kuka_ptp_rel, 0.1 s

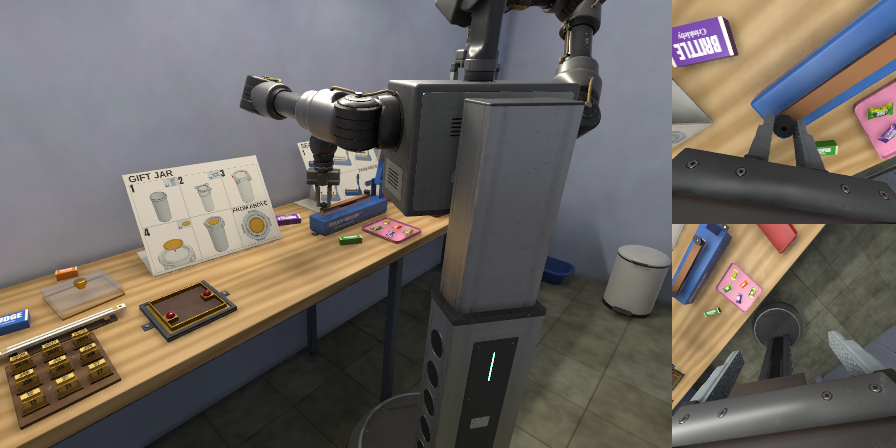R joints 143 26 -90 120 -84 52 -173, 353 -157 478, 0 0 -100, 0 -100 0, 110. L joints 98 37 -114 108 -70 0 144, 494 271 107, 0 0 -100, -27 -96 0, 26. Torso joints 776. Base. Camera -757 459 563, 91 -17 -39, -18 -98 1

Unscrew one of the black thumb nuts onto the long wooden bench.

R: PTP_REL {A1 -0.01, A2 0.05, A3 0.01, A4 0.06, A5 0.02, A6 -0.01, A7 0.03}
L: PTP_REL {A1 0.91, A2 -0.36, A3 -1.58, A4 0.19, A5 1.24, A6 0.28, A7 -11.28}
L: GRIP(40.7)
